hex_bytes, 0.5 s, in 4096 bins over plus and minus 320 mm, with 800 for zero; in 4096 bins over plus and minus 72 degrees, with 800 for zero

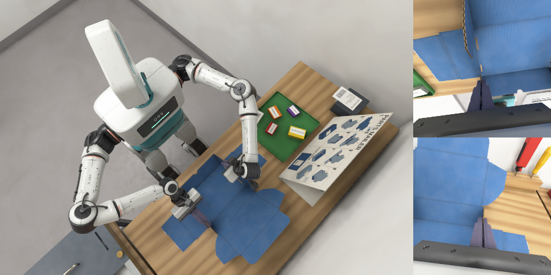R -92 1150 42, 52 69 -50, -70 0 -72, 2. L -10 1149 304, -36 87 34, -70 -1 -72, 2. Base. Camera 1212, -8 93 35, 100 8 0

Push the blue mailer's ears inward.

7EF7FC7EF8108607FFFFB82E8017FB80273C800B8C800800800
